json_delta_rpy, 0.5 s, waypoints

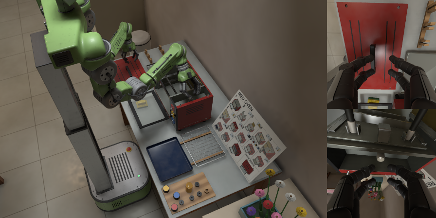R 536 -172 260, 11 -56 -82, 98 18 1, 27, tips 19 -21 146, 18 22 146, -18 22 146, -18 -22 146. L 344 424 120, 0 0 -100, 100 0 0, 34, tips 19 25 147, 18 -25 147, -18 -25 146, -18 25 147. Base. Camera 30 -1133 1442, 21 60 -77, 93 -37 -5

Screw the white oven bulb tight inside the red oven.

{"right": {"position": {"x": 0.0, "y": 1.2, "z": -29.9}, "rotation": {"roll": -3.2, "pitch": -0.4, "yaw": 0.7}, "grip": 0.22, "thumb": {"thumb_x": 0.0, "thumb_y": -0.4, "thumb_z": 0.6}, "index": {"index_x": 0.0, "index_y": 0.1, "index_z": -0.1}, "middle": {"middle_x": 0.0, "middle_y": 0.8, "middle_z": 0.5}, "ring": {"ring_x": 0.0, "ring_y": -0.1, "ring_z": -0.1}}, "left": {"position": {"x": -0.2, "y": 0.2, "z": -0.1}, "rotation": {"roll": -0.1, "pitch": 0.0, "yaw": 0.0}, "index": {"index_x": 0.0, "index_y": 0.3, "index_z": -0.1}, "middle": {"middle_x": 0.0, "middle_y": 0.8, "middle_z": 0.0}}, "base": {"forward": -0.1, "left": -0.1, "turn_left": 0.0}}
